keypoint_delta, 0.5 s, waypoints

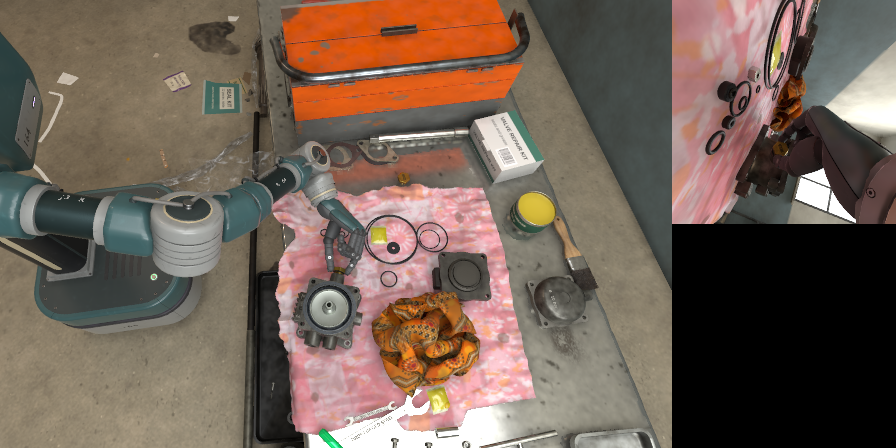R 21 808 268, -18 42 -89, 98 -1 -21, 10, tips 13 29 125, 17 64 127, 7 45 71, -10 41 64, -21 40 58. Camera 862, 1 91 41, 100 -2 0

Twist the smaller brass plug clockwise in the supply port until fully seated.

R500500500492501501507500498t501495499i499504499m500500499r500500500l500500500
